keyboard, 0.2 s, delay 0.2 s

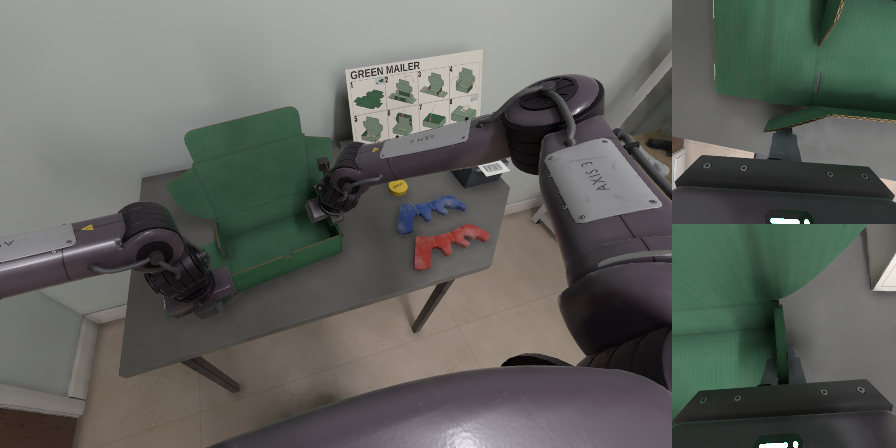R -33 617 505, -20 87 45, 91 0 42, 9. L -249 602 245, -6 99 13, 90 0 43, 0. Base. Head -17 53. Camera 648, 0 79 61, 100 0 0

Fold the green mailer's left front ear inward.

R> x9 L> d2 f1 w34
